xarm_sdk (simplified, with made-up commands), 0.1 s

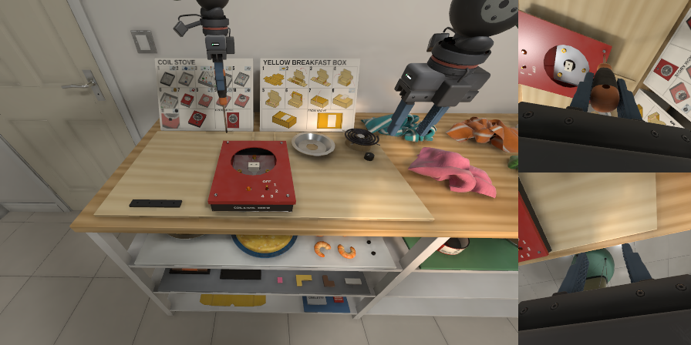R 528 -300 264, 14 0 -99, 0 -100 0, 50. L 765 121 277, 0 2 -100, 99 13 0, 32. Base. Camera 145 -1 476, 75 1 -66, 2 -100 0
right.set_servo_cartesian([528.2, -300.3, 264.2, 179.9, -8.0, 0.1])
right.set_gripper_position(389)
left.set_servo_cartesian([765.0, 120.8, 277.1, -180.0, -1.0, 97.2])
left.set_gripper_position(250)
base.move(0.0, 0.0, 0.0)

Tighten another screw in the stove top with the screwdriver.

right.set_servo_cartesian([528.1, -300.5, 264.2, 179.9, -8.0, 0.1])
left.set_servo_cartesian([764.6, 120.7, 258.3, -180.0, -1.0, 97.2])
left.set_gripper_position(176)
base.move(-0.1, -0.1, 0.0)
